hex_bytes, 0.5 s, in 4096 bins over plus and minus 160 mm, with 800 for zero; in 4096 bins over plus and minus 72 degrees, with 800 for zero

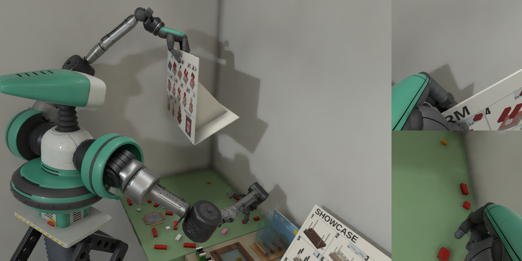R 238 841 1095, 0 100 3, -1 -3 100, 28, tips 15 17 124, 14 76 125, 7 44 74, -10 40 66, -22 39 60. L -45 204 1207, 28 92 -29, -95 22 -21, 0, tips 15 -35 124, 21 -48 125, 5 -46 123, -12 -45 121, -28 -49 109. Base. Camera 878, 1 38 92, 100 -3 0

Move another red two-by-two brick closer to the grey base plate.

809806813800801808DB880282C8028037CC802800800800800800800800800800800800800800800800FFF800800800800800800800800800800800800800800800800800800
